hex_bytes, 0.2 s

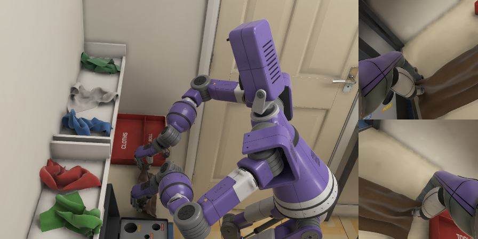R -39 1262 1337, 0 100 0, -99 0 15, 1, tips 14 33 125, 17 50 125, 5 48 126, -12 47 122. L -32 1261 1134, 0 100 0, 100 0 3, 0, tips 15 -38 124, 26 -50 126, 3 -50 125, -12 -47 122. Base. Camera 1305, 6 59 80, 100 -9 0

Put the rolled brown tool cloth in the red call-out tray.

7F58057DB800800800FFF8008008008008008008008008008008008008007FF7DB800800800FFF800800800800800800800800800800800800800800800
